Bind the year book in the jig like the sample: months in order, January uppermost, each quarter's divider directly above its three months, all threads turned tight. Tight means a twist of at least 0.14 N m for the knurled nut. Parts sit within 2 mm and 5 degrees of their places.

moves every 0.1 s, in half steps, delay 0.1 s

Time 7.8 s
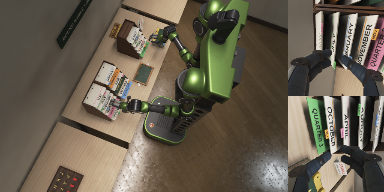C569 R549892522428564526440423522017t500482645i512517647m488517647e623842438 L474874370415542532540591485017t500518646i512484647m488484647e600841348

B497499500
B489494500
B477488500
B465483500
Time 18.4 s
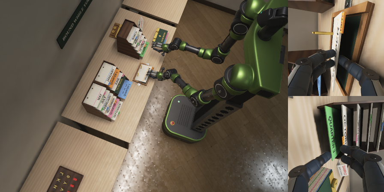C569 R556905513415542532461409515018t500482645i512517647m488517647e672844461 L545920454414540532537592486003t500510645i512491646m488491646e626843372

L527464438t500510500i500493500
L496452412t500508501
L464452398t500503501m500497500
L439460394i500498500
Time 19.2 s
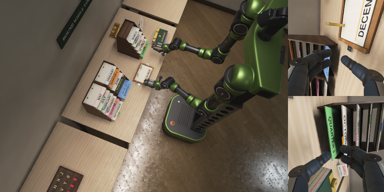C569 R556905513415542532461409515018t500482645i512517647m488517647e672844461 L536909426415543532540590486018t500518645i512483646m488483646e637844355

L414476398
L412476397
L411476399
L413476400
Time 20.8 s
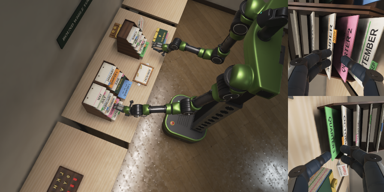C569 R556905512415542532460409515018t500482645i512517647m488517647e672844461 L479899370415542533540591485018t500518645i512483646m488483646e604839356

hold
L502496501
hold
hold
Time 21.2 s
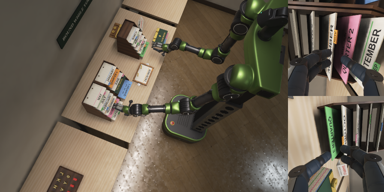C569 R556905512415542532461409515018t500482645i512517647m488517647e672844461 L478899371415542532540591485018t500518645i512483646m488483646e602839357

hold
hold
hold
L504498501
hold
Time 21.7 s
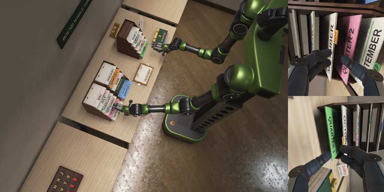C569 R556905513415542532461409515018t500482645i512517647m488517647e672844461 L478899371415543532540591485018t500518645i512483646m488483646e602839357

hold
hold
L488498506
L474500511t500498500i500503500m500502500
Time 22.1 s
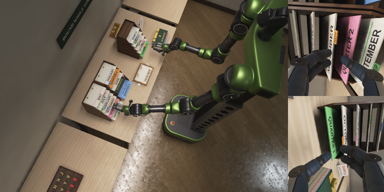C569 R556905512415542532461409515018t500482645i512517647m488517647e672844461 L478899371415543532540590485018t500518645i512483646m488483646e602839357

L464498515t500495498i500504499m500504499
L464498515500500503500t500497500i500503500m500503500
L473496512504500511500t500496500i500504500m500504500
L487492508509500522500m500504501
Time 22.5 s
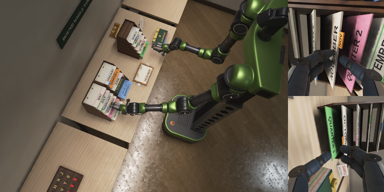C569 R556905513415542532461409515018t500482645i512517647m488517647e672844461 L472899373415542532539591485011t500515645i512486646m488486646e597836357

L498490503512500531500t500496500i500504500m500504500
L503486500514500535500t500496500i500504500m500505500
L503488500512500534500t500496500i500504500m500505500
L507490498511500528500t500496500i500504500m500505500
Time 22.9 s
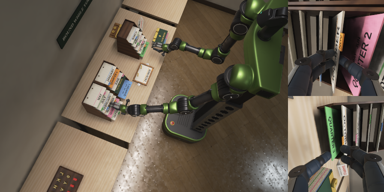C569 R556905512415542532461409515018t500482645i512517647m488517647e672844461 L471897374410525535523597491003t500511645i512490646m488491647e598837357

L524494491508500523500t500501500i500504500m500501500
L547496480507500520500t500499500i500501500m500502499
L582494467509500522500t500490495i500506497m500508496
L611494455510500523500t500481490i500512494m500514493
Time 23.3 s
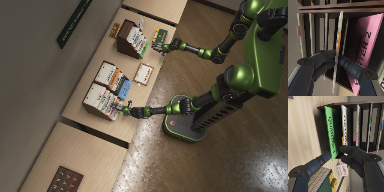C569 R556905513415542532460409515018t500482645i512517647m488517647e672844461 L475896372407510536510599496001t500511646i512492647m488492647e604839356

L630492450507500518500t500477487i500516491m500518491
L634492455t500479488i500516492
L620498500502500507500t500480489
L606504552
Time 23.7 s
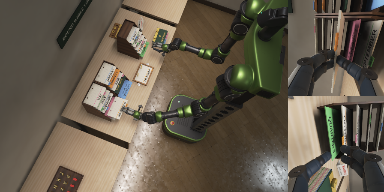C569 R556905512415542532461409515018t500482645i512517647m488517647e672844461 L496895365407501536501600499000t500508644i512493646m488493646e624844356

L589510594502500504500
L582510614502500504500
L576512622502500504500
L575512623502500504500
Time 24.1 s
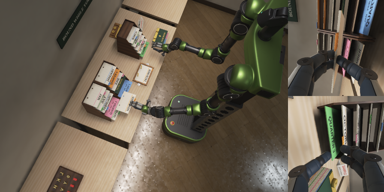C569 R556905513415542532461409515018t500482645i512517647m488517647e672844461 L510897380406499535499600500000t500508644i512493646m488493646e640844357

L570512620502500504500
L565510616502502504500
L561510613502502504500
L558510613502502504500
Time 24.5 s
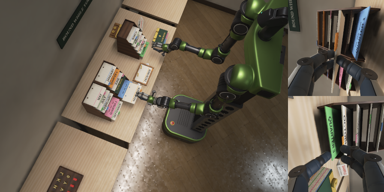C569 R556905513415542532461409515018t500482645i512517647m488517647e672844461 L520899398406498535498600501000t500508644i512493646m488493646e646844353

L558510616502500504500
L557510620502500504500
L558510626502500504500
L556508629504500505500
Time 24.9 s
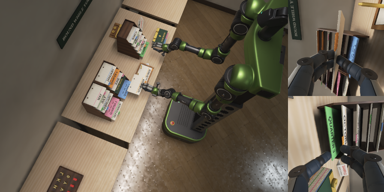C569 R556905513415542532461409515018t500482645i512517647m488517647e672844461 L531901420407496535496600501000t500508644i512493646m488493646e642844351

L556510632
L557512630502500504500t500481490i500516492m500518491
L556514619
L550514597
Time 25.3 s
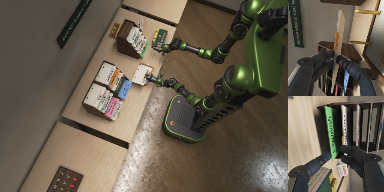C569 R556905513415542532461409515018t500482645i512517647m488517647e672844461 L540903442407493535493600502000t500508644i512493646m488493646e633844359

L537510568
L522506537
hold
hold
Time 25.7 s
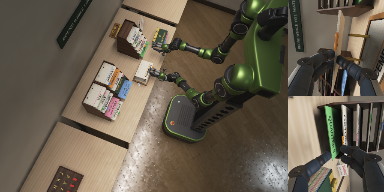C569 R556905513415542532461409515018t500482645i512517647m488517647e672844461 L545905454407493535493600503000t500508644i512493646m488493646e629844369

hold
hold
hold
hold
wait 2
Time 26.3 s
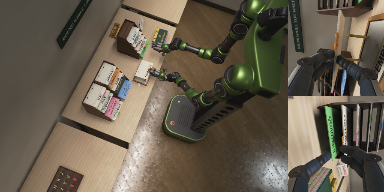C569 R556905513415542532461409515018t500482645i512517647m488517647e672844461 L545905454407493535493600502000t500508644i512493646m488493646e629843369

L501498496
hold
hold
hold
L501508498
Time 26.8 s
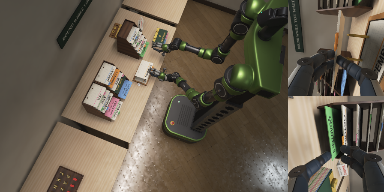C569 R556905513415542532461409515018t500482645i512517647m488517647e672844461 L545905454407493535493600502000t500508644i512493646m488493646e629844369

L498518499t500482491i500517491
L498522499
L500520500
L501520498
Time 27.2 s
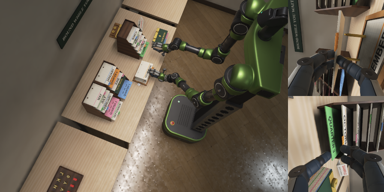C569 R556905513415542532461409515018t500482645i512517647m488517647e672844461 L545908453407493535493600502000t500508644i512493646m488493646e628843370

L502520497
L502520497
L501518498
hold
